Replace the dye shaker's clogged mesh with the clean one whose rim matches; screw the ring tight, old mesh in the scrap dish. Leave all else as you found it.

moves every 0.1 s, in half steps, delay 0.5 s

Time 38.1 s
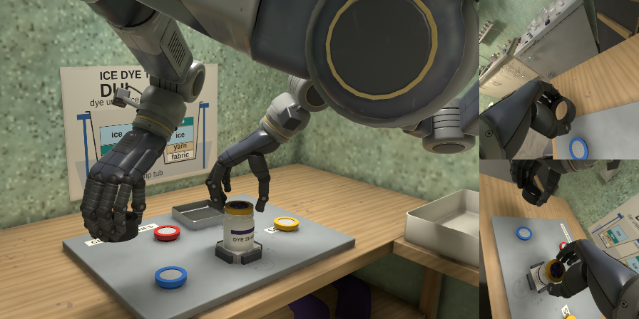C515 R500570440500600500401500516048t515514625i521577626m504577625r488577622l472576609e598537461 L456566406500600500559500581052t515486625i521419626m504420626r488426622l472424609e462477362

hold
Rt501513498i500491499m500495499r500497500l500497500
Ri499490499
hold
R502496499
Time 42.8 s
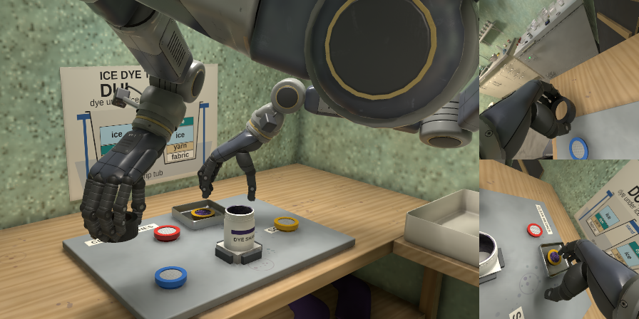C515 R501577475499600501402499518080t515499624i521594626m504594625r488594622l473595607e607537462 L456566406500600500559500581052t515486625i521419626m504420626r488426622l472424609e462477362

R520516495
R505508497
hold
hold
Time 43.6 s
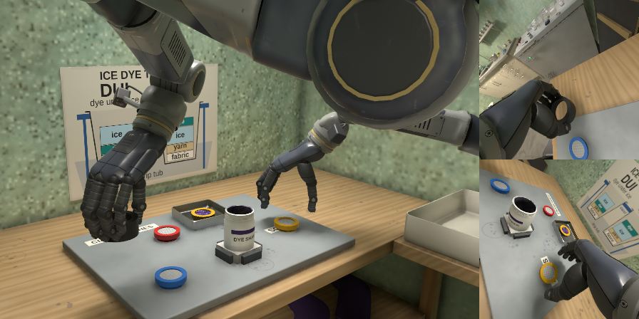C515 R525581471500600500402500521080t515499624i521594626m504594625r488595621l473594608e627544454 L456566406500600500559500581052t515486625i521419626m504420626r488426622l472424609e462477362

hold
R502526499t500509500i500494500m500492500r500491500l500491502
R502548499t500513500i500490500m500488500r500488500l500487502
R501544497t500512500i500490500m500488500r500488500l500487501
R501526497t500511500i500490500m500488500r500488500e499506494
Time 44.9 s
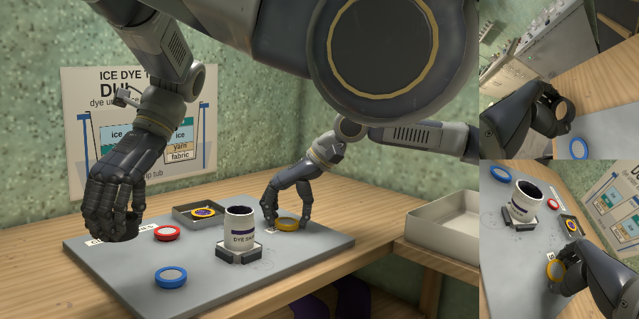C515 R525590470500600500402500521046t515515625i521577626m504576626r488575621l472576609e627547451 L456566406500600500559500581052t515486625i520419625m504420626r488426622l472424609e462477362

Rm501494499
Ri499492499r500499500
R499496498
R499486498
R498472496
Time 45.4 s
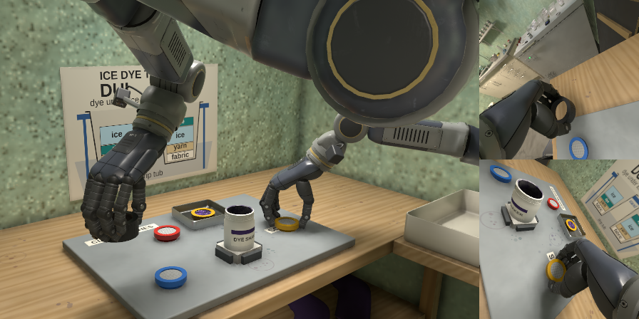C515 R525590471500600500402500521044t515517624i521577625m503576625r488571621l472573609e627547451 L456566406500600500559500581052t515486625i520419625m504420626r488426622l472424609e462477362

R489450483
R477432467 Lt500483497i500510499m501506498
R462424452e459470534
R452422439e445466537
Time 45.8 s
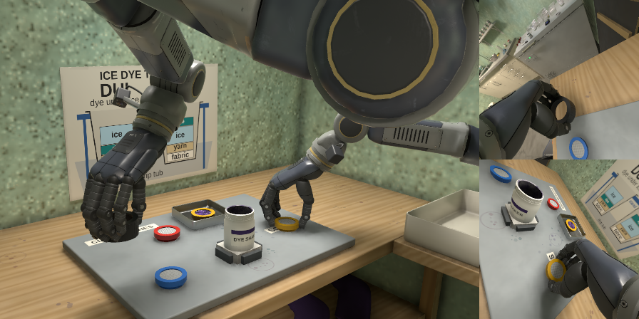C515 R525590471500600500402500521044t516517624i521577625m504576625r488570621l472572609e627547452 L456566406500600500559500581052t515486625i520419625m504420626r488426622l472424609e462477362

R448426432e432466534 Lt500482497i500511499m501507499
R445432429e423466530 Lt501480497i500512499
R444444428e420468522 Lt501479497
R445458429e420474513
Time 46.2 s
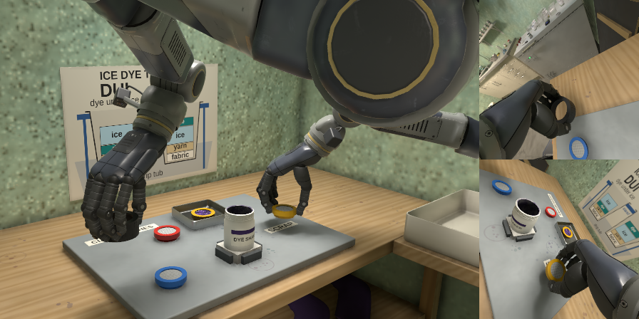C515 R521578466500600500402500521044t516517624i521577625m504576625r488570621l472572609e622543457 L456566406500600500559500581052t515486625i520419626m504420625r488426622l472424609e462477362

R456478444e437484505 Lt502480497
R470492459e457492499
R486498476
R496500491
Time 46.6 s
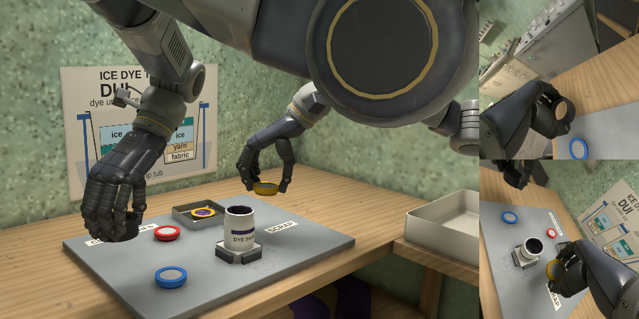C515 R509563451500600500402500521044t516517624i521577625m504576625r488570621l472572609e606535463 L456566406500600500559500581052t514486624i521419626m505420626r488426622l472424609e462477362

Lt502482497m500508498
hold
hold
hold
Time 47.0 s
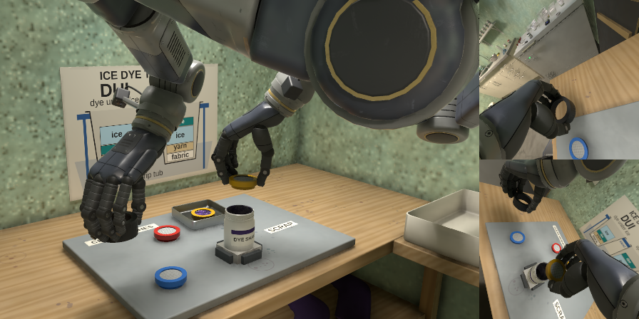C515 R501558440500600500402500521044t516517624i521577625m504576625r488570621l472572609e595532463 L456566406500600500559500581052t514486624i521419626m505420626r488426622l472424609e462477362

hold
hold
R501516497495500503500
R501532497490502503500
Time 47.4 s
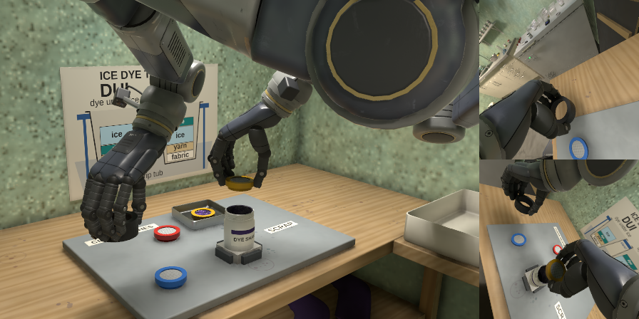C515 R500559440500600500402500521044t516517624i521577625m504576625r488570621l472572609e595533463 L456566406500600500559500581052t515486624i521419626m504420625r488426622l472424609e462477362

R503536501486502503500
R504532503484500504500
R503524501487500504500
R503514501492500502500
R502508499496500502500
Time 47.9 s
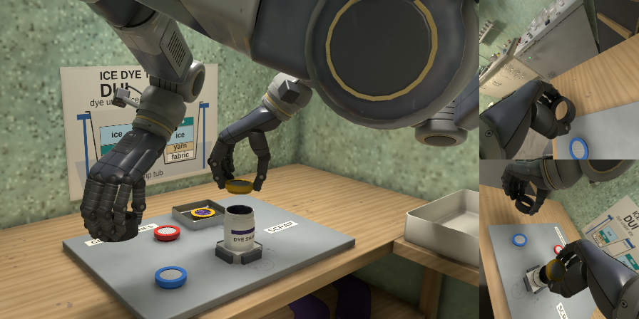C515 R500562440499600497402500521044t516517624i521577625m504576625r488570621l472572609e597536462 L456566406500600500559500581052t515486624i521419626m504420625r488426622l472424609e462477362

R502504499
R503502501500500500500 Lt502480497
R503502505
R502502504506500499500
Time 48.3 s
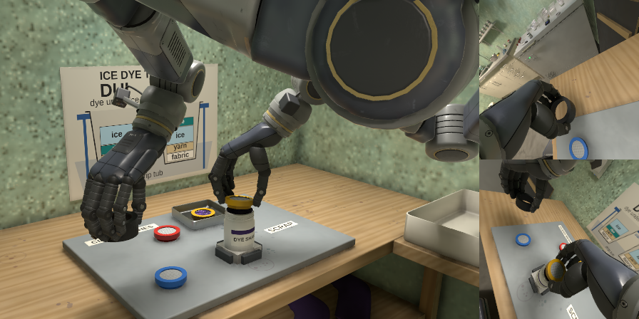C515 R500568440497599487402500521044t516517624i521577625m504576625r488570621l472572609e600541459 L456566406500600500559500581052t515486624i521419626m504420625r488426622l472424609e462477362

R501504497513500498500
R500504491518500496500
R501506488520500495500e481484507
R500502491513500498500
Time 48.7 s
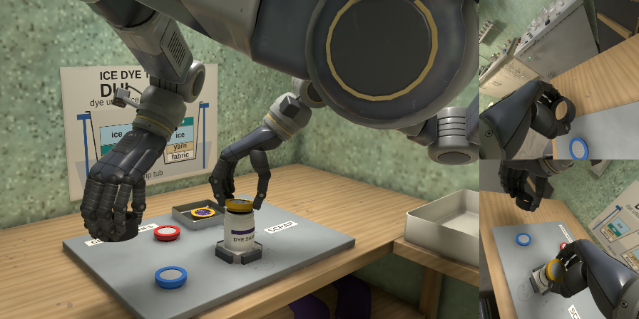C515 R500569441497599486402500521044t516517624i521577625m504576625r488570621l472572609e601541459 L456566406500600500559500581052t515486624i521419626m504420625r488426622l472424609e462477362

hold
hold
hold
R502502499500498500500t500506499i500496499m500497499
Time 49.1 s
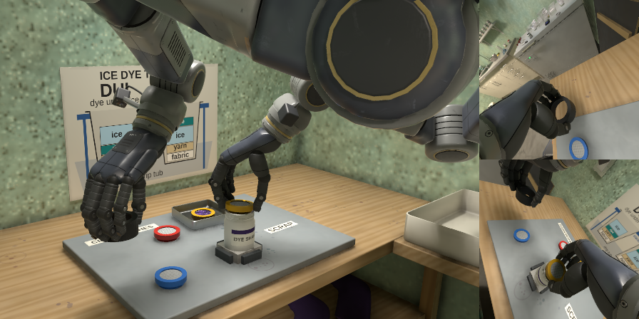C515 R500570440500600498402500521044t516517624i521577625m504576625r488570621l472572609e598540460 L456566406500600500559500581052t515486624i521419626m504420625r488426622l472424609e462477362

Rt499500500i500499500m500499500
Rt500499500i500502500m500502500r500502500l500502500
R502494499t500498500i500503500m500503500r500503500l500503500
R502482499500502500500t500497500i500504500m500504500r500505500l500505500
R506466499t500492500i500508500m500508500r500512500l500512500 L507498501
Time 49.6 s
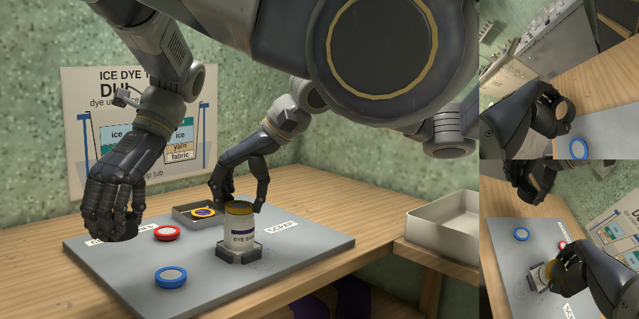C515 R500570440499600500402499521044t516517624i521577625m504576625r488570621l472572609e598539460 L456566406500600500559500581052t515486624i521419626m504420625r488426622l472424609e462477362

R526452512500506500500t500485500i500515500m500516500r500519501l501517499 L530492516
R549444527500512500500l501515498 L557488534
R576456545500516500500r500512500e562488512 L581482551e532506555
R596474557500520500500i500502500r500506499l500505498e586498502 L598480563e544508570
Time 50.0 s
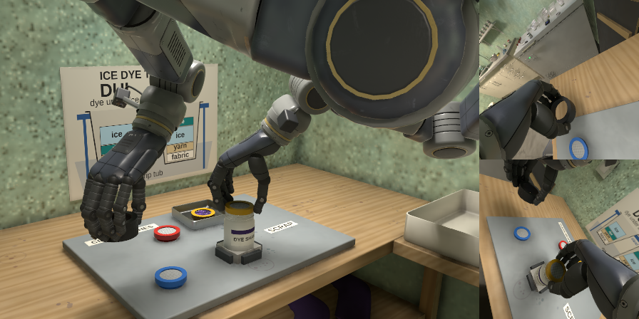C515 R500570440500600500402500521049t515515624i521579625m504578625r488572621l472574609e598539460 L456566406500600500559500581052t515486624i521419626m504420625r488426622l472424609e462477362

R605486562500522500500l500503499e597510489 L606482568e551510575
R604490560500524500500l500501500e597512478 L607486567e559518573
R603492558499524498500l500501500e593512471 L601492563e562524570
R600492557499522498500e589510464 L591498557e565526563
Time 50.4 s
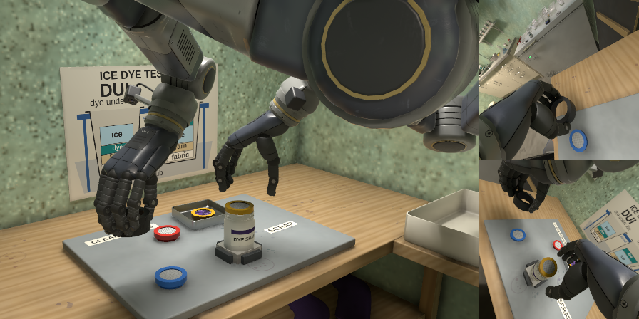C515 R507559444499600500404499527077t515501624i521593625m504593626r488590622l473591608e605536463 L464564411500600500559500581052t515486624i521419626m504420625r488426622l472424609e466478369

R597492555501520497500e583506461 L573504544502500499500e557522547
R590492551501518497500e572504460 L550504529
R569492539500512500500e552504465 L525504514
R546494524500508500500 L509502504
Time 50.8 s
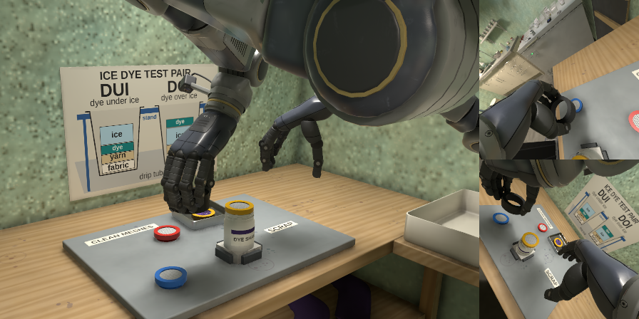C515 R530557458499600500410499543080t515499624i521594625m504594625r487595622l473595607e627538458 L487561426500600500559501580052t515486624i521419626m504420625r488426622l472424609e479481385

R521496512
hold
hold
hold
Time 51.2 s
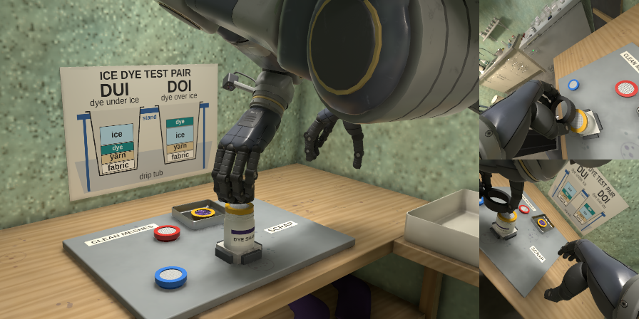C515 R551555470499600500417500556080t515499624i521594625m504594625r487595622l473595607e643540449 L501561435500600500559500581052t515486624i521419626m504420625r488426622l472424609e488485393

hold
hold
L500498496
R497498495 L497498495
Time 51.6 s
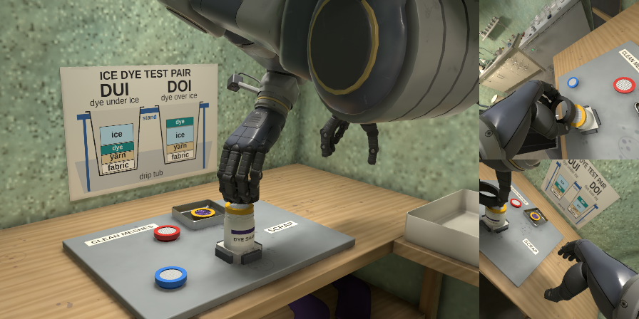C515 R555555473499600500419500558080t515499624i521594625m504594625r487595622l473595607e645540448 L501562436500600500559500581052t515486624i521419626m504420625r488426622l472424609e488485393

hold
hold
L501498497
hold
hold
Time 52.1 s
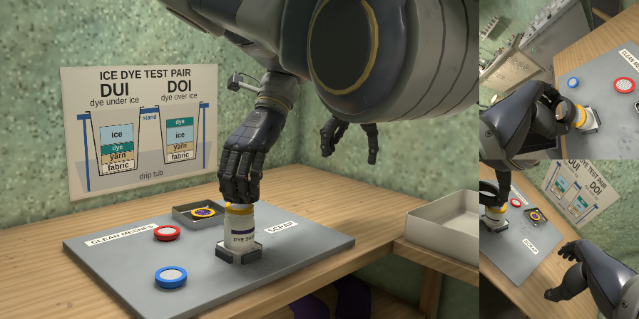C515 R555555472499600500419500558080t515499624i521594625m504594625r487595622l473595607e645540448 L501562436500600500559500581052t515486624i521419626m504420625r488426622l472424609e488485393

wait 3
L499500498502500499500
L496502500506500499500
L492504502510500497500
L490504503509498496500
L492504502509500496500
L493504504510500497500
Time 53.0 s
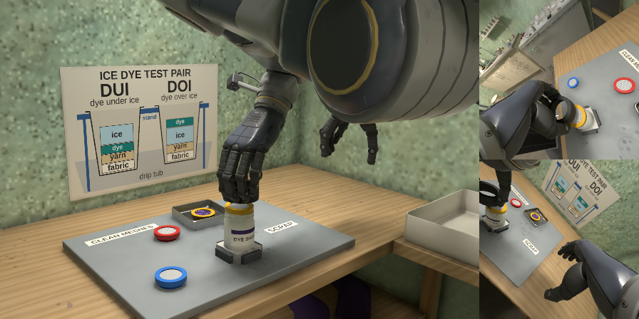C515 R554555472500600500419500558080t515499624i521594625m504594625r487595622l473595607e645540448 L501562436500600500559499581052t515486624i521419626m504420625r488426622l472424609e488485393

L493504504510500497500
L496506502511500495500
L497508499513500491500
L499508498512500492500
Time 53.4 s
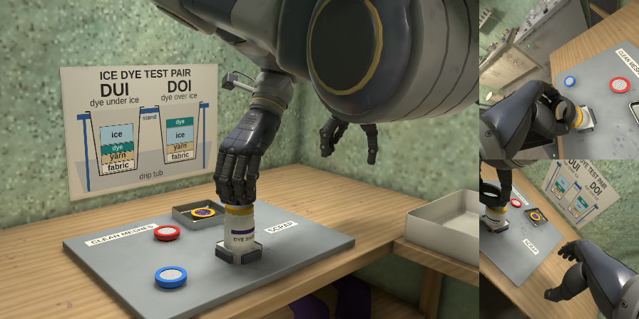C515 R554554472500600500419500558080t515499624i521594625m504594625r487595622l473595607e645540448 L500563437503600507559493580052t515486624i521419626m504420625r488426622l472424609e485484391

L502508499
L505506502
L505502506
L505500506498500501500
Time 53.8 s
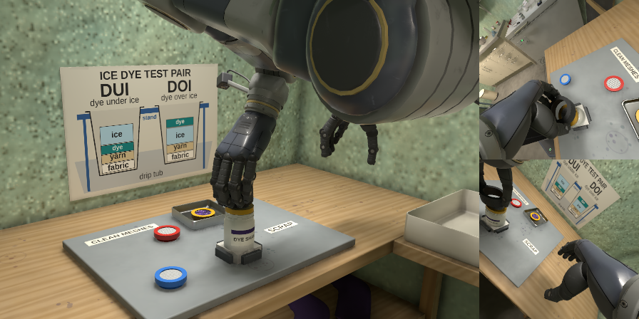C515 R555555472499600500419500558080t515499624i521594625m504594625r487595622l473595607e645540448 L499564439507599516558483579052t515486624i521419626m504420625r488426622l472424609e481484388

L507502505494500505500
L506504504488500508500
L503504501490500507500t502481497m500507499
L499504498496500504500
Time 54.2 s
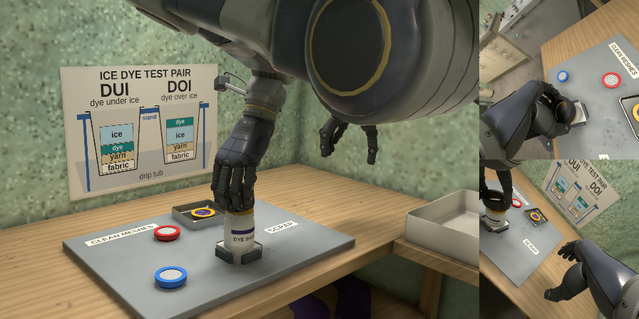C515 R554555472500600500419500558080t515499624i521594625m504594625r487595622l473595607e645540448 L500566440508598518558481579052t515486624i521419626m504420625r488426622l472424609e481485388

L500506496497500504500
L502508495
L499506494498500501500
L496504493498500501500
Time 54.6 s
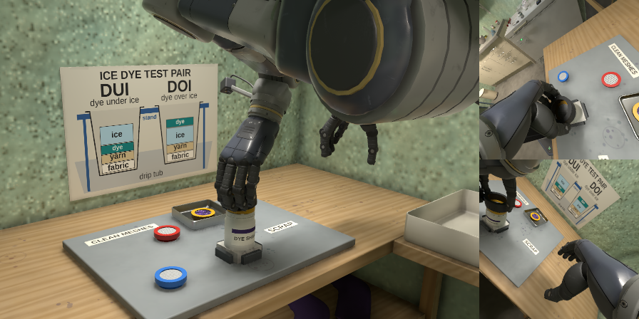C515 R555554472499600500419500558080t515499624i521594625m504594625r487595622l473595607e645540448 L501566441504599511559489580052t515486624i521419626m504420625r488426622l472424609e486487392

L496502493
L499504494
L501502497
L504500503
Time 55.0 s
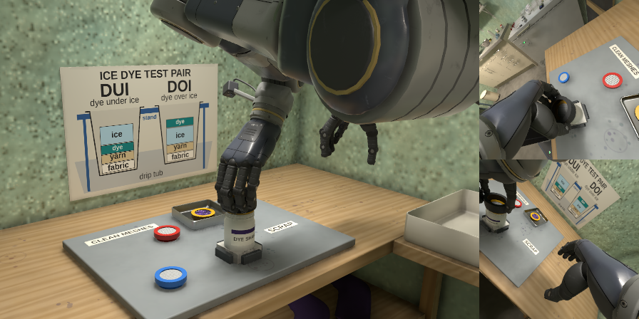C515 R554555472500600500419500558080t515499624i521594625m504594625r487595622l473595607e645540448 L501568440502600509559491580052t516486624i521419626m504420625r488426622l472424609e487488393

L504502503499500503500
L502504499497500504500
L499506498496500504500
L499508498492500506500e523512515
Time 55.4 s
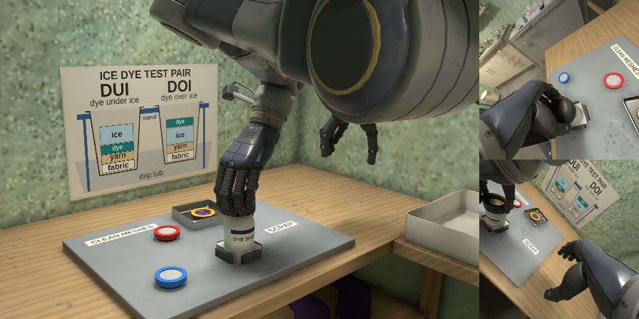C515 R554554472500600500419500558080t515499624i521594625m504594625r487595622l473595607e645540448 L500569440502600509559492580052t516486624i521419626m504420625r488426622l472424609e486489393

L501510497492500506500e526510516
L501506497495500503500
hold
hold
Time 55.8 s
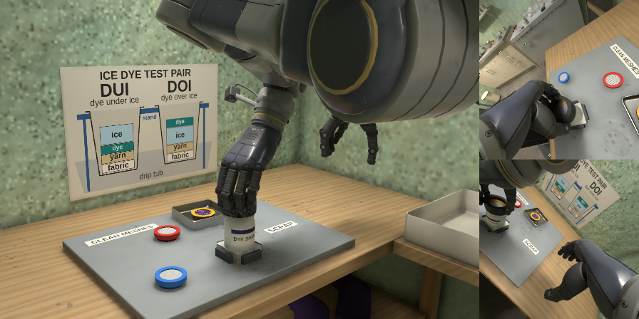C515 R555554472499600500419500558080t515499624i521594625m504594625r487595622l473595607e645540448 L501570440500600507559495581052t516486624i521419626m504420625r488426622l472424609e489490394

hold
Le495514498
Le487532497
Le487536497
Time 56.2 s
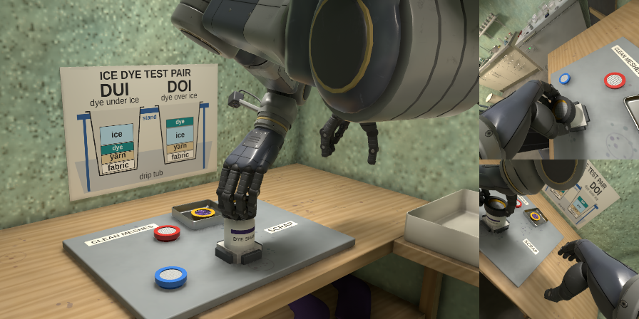C515 R555554472499600500419500558080t515499624i521594625m504594625r487595622l473595607e645540448 L501571440497600502559500581052t516486624i521419626m504420625r488426622l472424609e492491396

Le487538496
L498502496500504500500e489532496
L498502496498514496500e491514496
L498500496497532495500t500481497m500506499
L498500496498552496500
